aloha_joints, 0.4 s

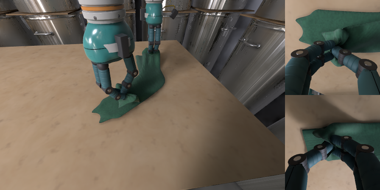R joints 97 74 -113 91 -74 58 61, 475 -381 861, -1 0 -100, -84 54 1, 0, tips 0 -7 145, 12 4 147, -12 4 147. L joints 110 8 -100 83 -78 62 4, 346 -143 858, -1 -1 -100, 2 -100 1, 0, tips 0 7 145, 12 -4 146, -12 -4 146. Torso joints 479. Base. Head -42 45. Camera 169 -54 1036, 53 -47 -71, -67 -74 0
[1.924, 0.135, -1.753, 1.454, -1.354, 1.081, 0.073, 0.00, 0.000, 0.007, 0.145, 0.012, -0.004, 0.146, -0.012, -0.004, 0.146, 1.701, 1.300, -1.968, 1.581, -1.299, 1.006, 1.066, 0.00, 0.000, -0.007, 0.145, 0.012, 0.004, 0.147, -0.012, 0.004, 0.147, 0.479, 0.000, 0.000, 0.000, -0.731, 0.785]

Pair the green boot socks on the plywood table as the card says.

[1.877, 0.130, -1.783, 1.411, -1.376, 1.059, 0.042, 0.00, 0.000, -0.021, 0.127, 0.012, 0.018, 0.134, -0.012, 0.019, 0.134, 1.648, 1.220, -1.956, 1.497, -1.293, 0.974, 1.058, 0.00, 0.000, 0.021, 0.127, 0.012, -0.019, 0.134, -0.012, -0.019, 0.133, 0.479, 0.000, 0.000, 0.000, -0.728, 0.785]
